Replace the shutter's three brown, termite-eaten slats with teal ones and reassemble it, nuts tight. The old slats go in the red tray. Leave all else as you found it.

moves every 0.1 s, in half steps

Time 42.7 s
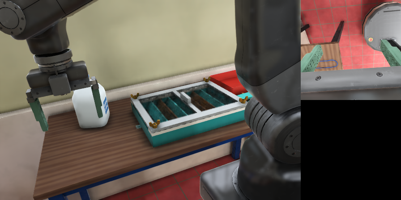C527 R452562354500600500594500533110e532460339

hold
B504497500
B514491500
B528482500
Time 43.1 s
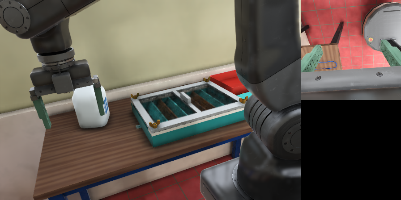C527 R453562358500600500594500533110e533460342

B538475500
B543471500
B543472500
B537476500
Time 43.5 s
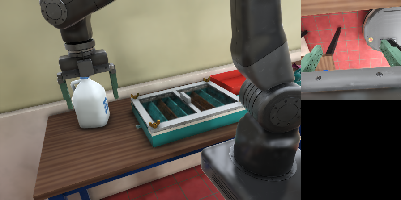C527 R459562380500600500594500533110e538460362

B526483500
B513491500
R500500496
hold
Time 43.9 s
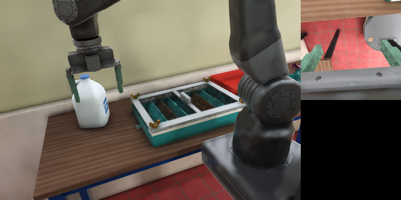C527 R460562385500600500594500533110e540460371

hold
hold
R523508512500508500460
R550514526500518500460
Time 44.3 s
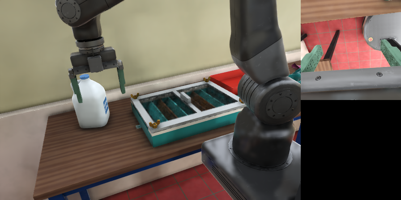C527 R463563387500600500596500529110e541460371

R577522540500526500460
R599530549500534500500
R608532554500538500500
R610532554500540500460
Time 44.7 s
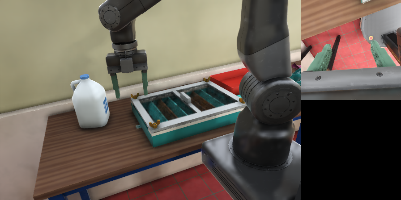C527 R484570398500600499600500503063e554457373

R610532554500540500478
R610532554502538498500
R610534556502538498500
R610534556500540498500
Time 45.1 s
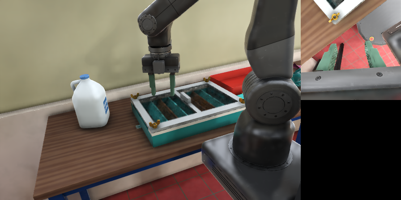C527 R509577410499600500596500473051e565456373

R610532556500540498500
R610532556502538498500
R610534556502538500500
R610534556500540500500
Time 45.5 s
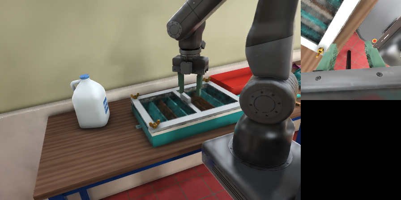C527 R533584422499600499584501446051e570456373

R610532556500540498500
R610532558502538496500
R610534558502538498500
R610534558500538498500
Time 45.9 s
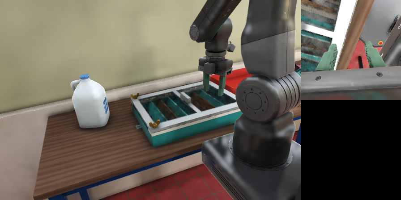C527 R557591434499600499564500423051e566456380

R610534558500538498500
R610534558502540498500
R610532556502538496500
R602530554500536496500
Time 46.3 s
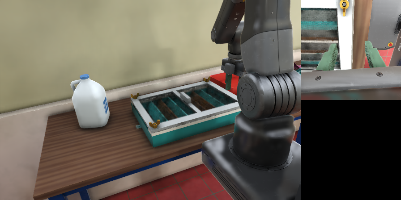C527 R581598445499600500539500408051e568459398

R579526544500528498500
R556518530500518498500
R529508516500508498500
hold
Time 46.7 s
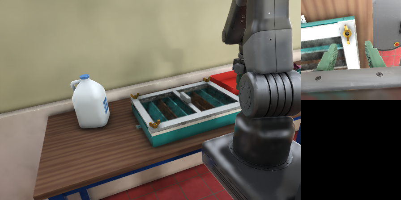C527 R591601451499600499528500404051e573462408

hold
hold
R500502500
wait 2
R498502500
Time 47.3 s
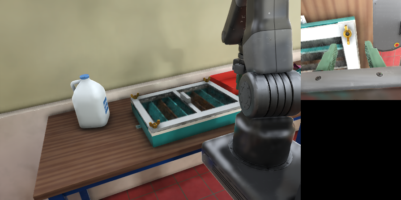C527 R591601451500600500528500404051e573462408

hold
hold
hold
R508516505500502500500
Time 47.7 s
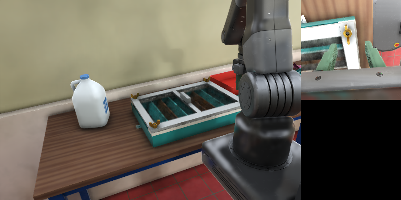C527 R591601451500600500528500404051e573462408

R513532511500504500500
R511540511
R505540508502502500500
R502538504
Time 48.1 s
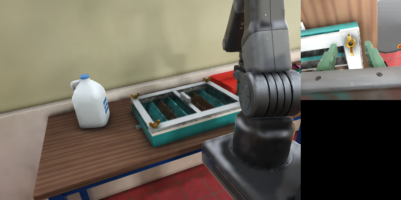C527 R593610453500600500526500403051e574467418

R500532500
R500518498
R500506498
hold
hold
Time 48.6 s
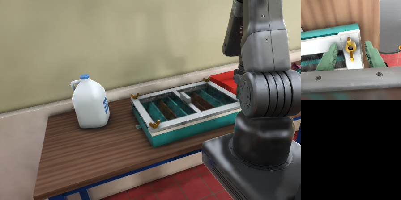C527 R593613453500600500526500403051e575469423

R500506500
R500512500500500500460
R500510500500500500460
R500502500500500500460
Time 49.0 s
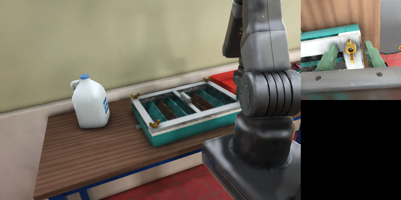C527 R593615453500600500526500403043e575470425

R500500500500500500460
R500500500500500500479
hold
hold
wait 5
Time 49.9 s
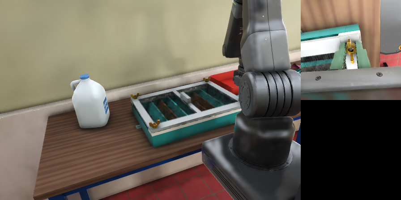C527 R593615453500600500526500403018e575470425

R500498500500454500500
R500498500500406500500
R500498500500390500500
R500498500500390500500
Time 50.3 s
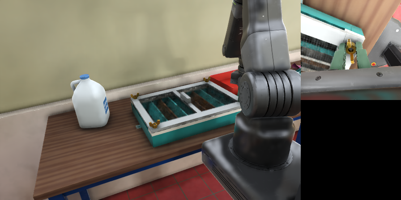C527 R593615453500600500580500439018e575470425

R500498500500390500500
R500498500500398500534
R500498500500436500500
hold
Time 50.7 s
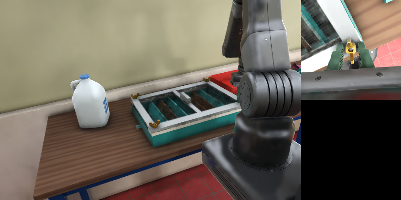C527 R593614453500600500600500495037e575470425

R500500498500496500500
hold
hold
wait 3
R508498477500514500500
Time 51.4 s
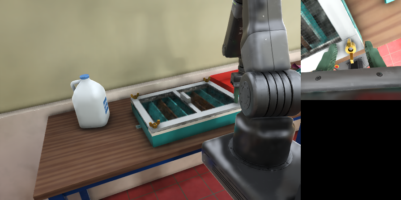C527 R593614453500600500600500495052e575470424

R519498457500526500500
R525498460502528500500
R526500472500528500500
R530500480500530500500
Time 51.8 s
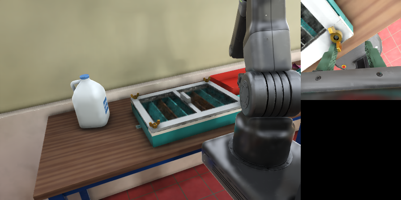C527 R598614445500600500597500475052e578468421

R531500488500530500500
R528500506500528498500
R522502522498528498500
R518502531500530500500
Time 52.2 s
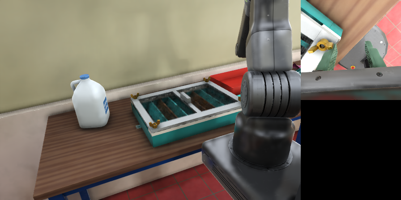C527 R604614446500600500589500454052e582469422

R512502533500530500500
R496500528500530500500
R480500523500528500500
R471500516500528500500
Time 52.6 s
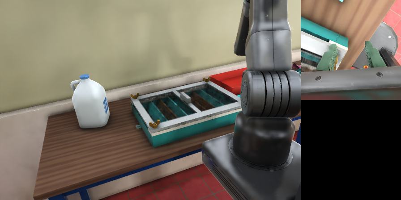C527 R603614452500600500576500435052e581470424

R465500511500530500500
R460500495502530500500
R457500479502528500500
R458500469500528500500
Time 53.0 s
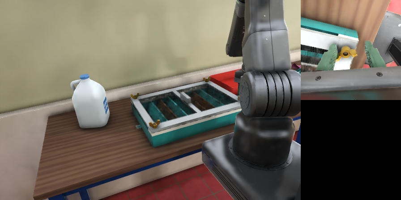C527 R595614452500600500560500420052e576469423

R460502465500528500500
R477502464500528500500
R493500465500530502500
R504500466500530502500
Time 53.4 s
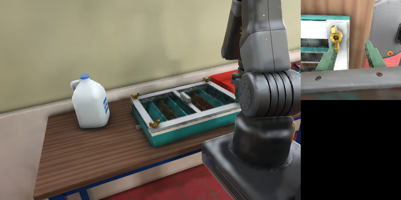C527 R590614445500600500541500409052e573468420

R510500467500528500500
R521500482500528500500
R533500494500530500500
R536502507500530500500
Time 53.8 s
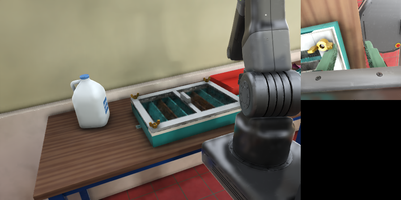C527 R594613440500600500519500402052e576467419

R533502510500528500500
R521500520498528500500
R506500529498530500500
R494502534500530498500
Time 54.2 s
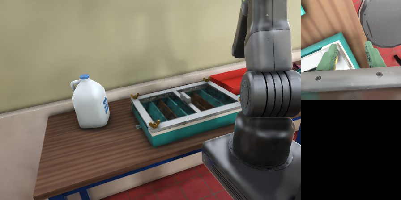C527 R599613444499600499497499400052e579468421

R488502533502528498500
R472500528502528500500
R458500521500528500500
R449500514500528500500
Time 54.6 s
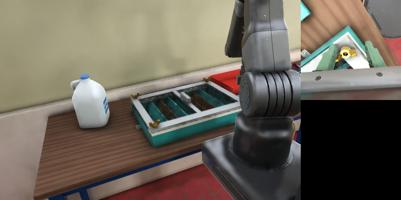C527 R593613450500600500475500403052e575469422

R449500508500530500500
R458500495500530500500
R469502482500528500500
R476502474500528502500
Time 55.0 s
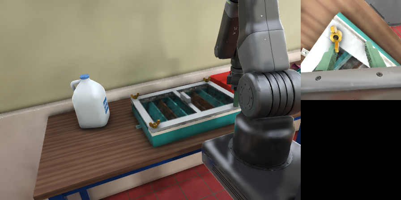C527 R584613450501600500455500411052e569468422

R482500471500530502500
R500500470500530500500
R516500471500528500500
R526500476500528500500
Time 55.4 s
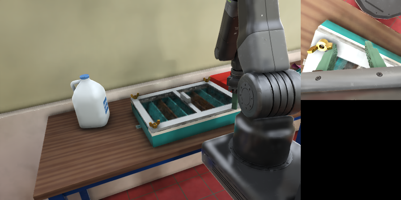C527 R583613444500600500436500423052e568467419

R530500480500530500500
R528502496500530500500
R527502514500528500500
R524500524500528500500
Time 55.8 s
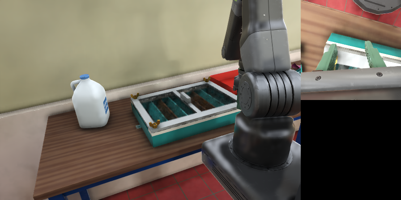C527 R590613443500600500421500439052e573467419

R518500529500530500500
R503502538500530500500
R488502547500528498500
R480500549500528498500
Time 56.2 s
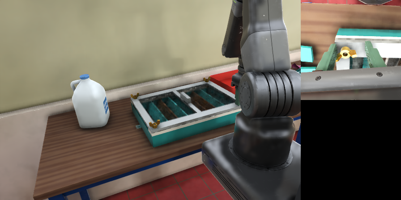C527 R591613451500600500409500459052e573469422

R481500539500526500500
R505502508500516500500
R528504480
R524502480
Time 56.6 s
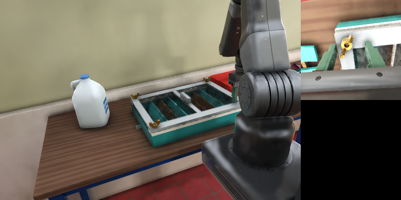C527 R591614454500600499404500471052e574470424

R509502493502500500500
hold
R500500498500500500460
R500500500500500500460
R500500500500500500460
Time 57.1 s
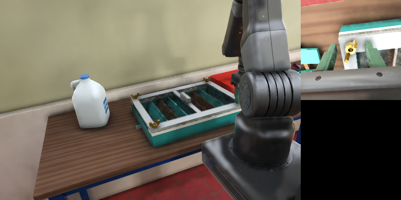C527 R593614453500600500404500471052e574469424

hold
R500502500500500500460
R500502500500500500478
hold
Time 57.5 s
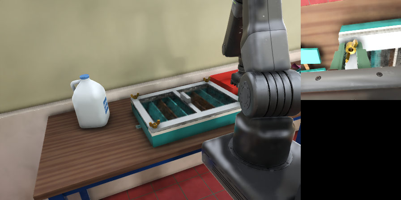C527 R593614453500600500404500471018e574469424

hold
hold
hold
R498500500500454500500
R498500500500408500500
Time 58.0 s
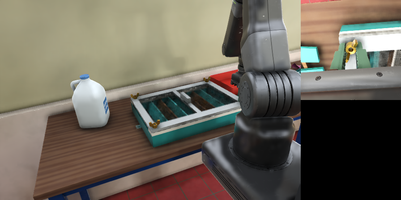C527 R593614453500600500409500458018e574469424

R500500500500392500500
R500500500500390500500
R500498500500392500500
R498498500500392500500
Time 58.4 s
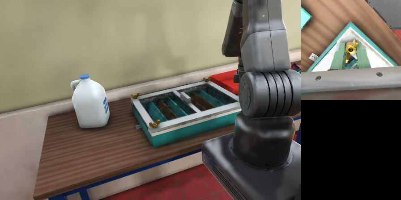C527 R593613453500600500469500405018e574469423

R498498500500390500500
R500500500500398500500
R500500500500436502500
hold
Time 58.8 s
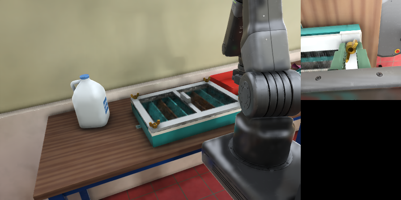C527 R593613453500600500536500407018e574469423

hold
hold
R500494498
R502486498
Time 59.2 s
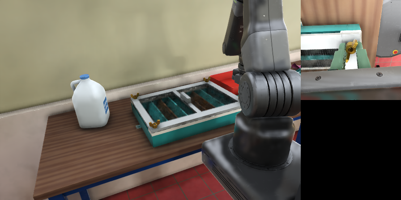C527 R593612453500600500537500407018e575469422

R512480499
R530478500
R558486498500502500500
R580500498
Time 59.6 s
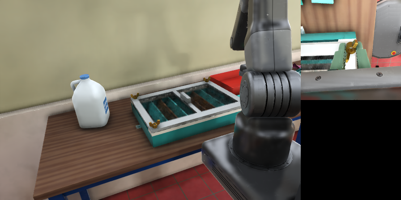C527 R602608453499600500537501407018e578467418

R576522498500502498500
R558542498500504498500
R532572498
R510592499500502498500
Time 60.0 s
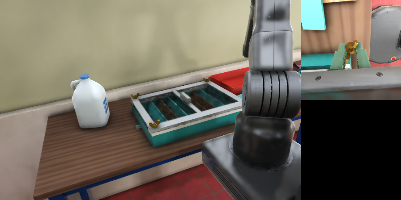C527 R613620453500600500535500406018e588473428

R500586500
R498564500500502500500
R500542500
R500528498
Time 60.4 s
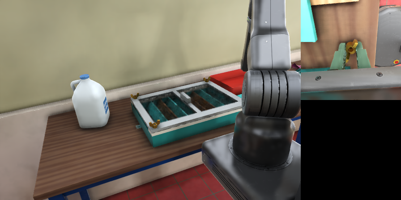C527 R613633453500600500534500406018e592484441

R498514498
hold
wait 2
R500502500500500500534
hold
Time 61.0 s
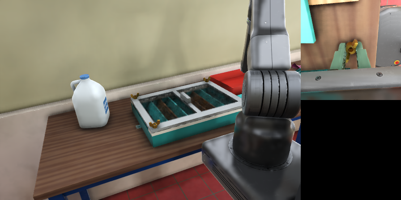C527 R613634453500600500534500406018e593486443

hold
hold
hold
R498500498
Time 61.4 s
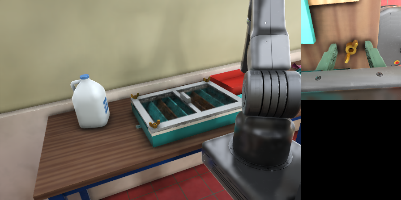C527 R613634453500600500534500406052e593486443

hold
hold
hold
R500474500
R500444500
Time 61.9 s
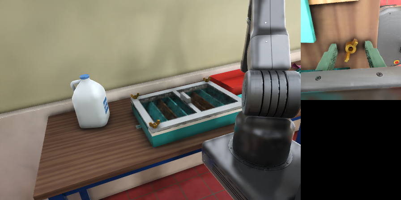C527 R613632453500600500534500406052e592484441

R500412498500502500500
R498394502
R489398515500502500500
R477420534500502500500
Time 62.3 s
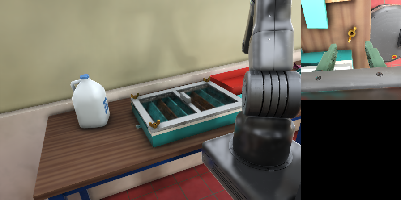C527 R612611454500600500532500405052e586470422

R457454565500504500500
R441484592
R432500603498502500500
R430502605500502500500
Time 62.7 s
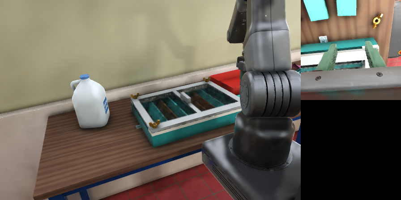C527 R600605472500600500530499405052e578470425

R430502607502502500500
R432500607502504502500
R432500607
R430502605500502500500
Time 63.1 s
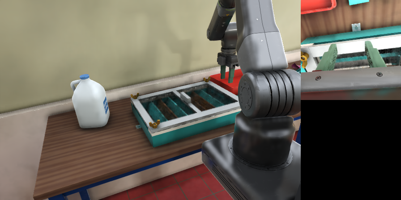C527 R585605496500600500528500404052e570477436

R432502603500502500500
R437502598502504500500
R450500575
R466500550
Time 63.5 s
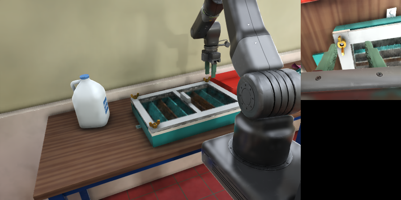C527 R572605516501600500526499403052e563487446

R484500525
hold
hold
hold
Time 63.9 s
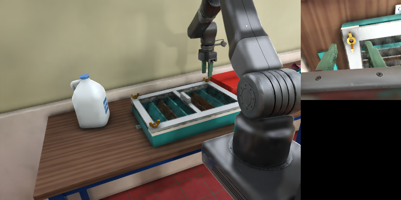C527 R569605520500600500526500403052e562488448

hold
hold
R502500498
hold
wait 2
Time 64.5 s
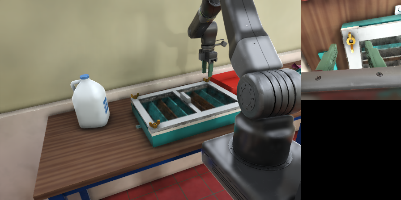C527 R570605520500600500526500403052e562488448

R498518498500496500500
R498538498500494500500
R498546498
R500540498
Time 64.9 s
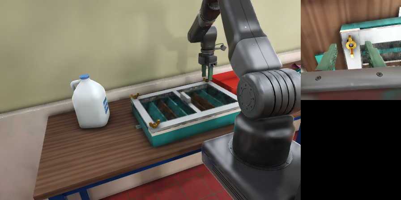C527 R569611520500600500529500404052e561491451

R500524496
hold
R500500498
R500498500500500500460
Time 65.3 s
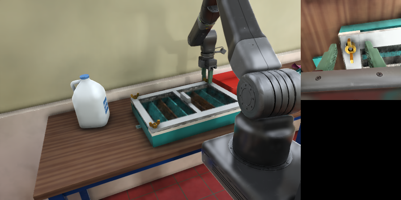C527 R570614519500600500529500404052e561493452

R500500500500500500460
R500500498500500500460
hold
R500500498500500500461
